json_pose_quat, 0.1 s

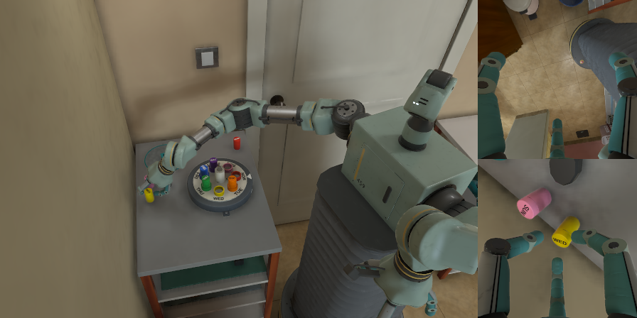R 653 -473 889, 43 -34 -84, 20 94 -27, 45, tips 0 -30 147, 26 15 146, -27 15 146. L 337 301 1220, 0 0 -100, 0 -100 0, 142, tips 0 82 147, 71 -41 147, -71 -41 147. Base. Camera 725 472 1930, -29 -64 -71, -91 41 0
{"right": {"position": [0.653, -0.473, 0.889], "rotation": [0.237, 0.066, 0.956, -0.160], "gripper": 0.045, "thumb": [0.000, -0.030, 0.147], "index": [0.026, 0.015, 0.146], "middle": [-0.027, 0.015, 0.146]}, "left": {"position": [0.337, 0.301, 1.220], "rotation": [0.001, 1.000, 0.001, -0.001], "gripper": 0.142, "thumb": [0.000, 0.082, 0.147], "index": [0.071, -0.041, 0.147], "middle": [-0.071, -0.041, 0.147]}, "base": [0.000, 0.000, 0.000]}

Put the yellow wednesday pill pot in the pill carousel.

{"right": {"position": [0.653, -0.473, 0.867], "rotation": [0.238, 0.065, 0.956, -0.160], "gripper": 0.040, "thumb": [0.000, -0.027, 0.146], "index": [0.024, 0.014, 0.146], "middle": [-0.024, 0.014, 0.146]}}
